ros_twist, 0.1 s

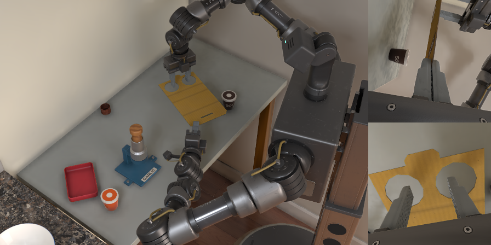R 555 -213 126, 0 0 -100, -65 -76 0, 50. L 426 -28 111, 23 -97 0, 0 0 100, 0. Camera -8 1183 1465, 25 -64 -72, -94 -35 -2

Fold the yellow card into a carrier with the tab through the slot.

right_twist: {linear: {x: 0.056, y: -0.049, z: 0.022}, angular: {x: 0.00, y: 0.00, z: 0.00}}
right_gripper: {position: 0.052}
left_twist: {linear: {x: 0.000, y: 0.000, z: 0.000}, angular: {x: 0.00, y: 0.00, z: 0.00}}
left_gripper: {position: 0.001}
